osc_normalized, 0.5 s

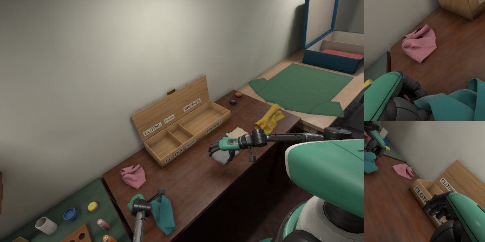R 498 -90 933, 29 20 -94, 76 54 35, 79, tips 15 -1 124, 21 94 125, 4 94 125, -13 95 122, -28 95 107. L 607 322 816, 1 0 -100, -100 0 -1, 0, tips 16 -45 121, 21 -59 125, 4 -58 124, -12 -55 122, -28 -56 109. Base. Camera 97 329 1692, 65 -40 -65, -62 -77 -15

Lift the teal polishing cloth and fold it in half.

[0.002, -0.067, 0.039, 0.084, -0.106, 0.017, -0.58, -0.001, 0.007, 0.000, 0.000, -0.007, 0.000, 0.000, -0.007, 0.000, 0.000, -0.008, 0.000, -0.005, -0.006, -0.001, -0.008, -0.047, 0.227, -0.001, -0.100, 0.000, 1.00, 0.000, 0.000, 0.000, 0.000, 0.000, 0.000, 0.000, 0.000, 0.000, 0.000, 0.006, 0.000, 0.000, 0.000, 0.000, 0.000, 0.000, 0.000]
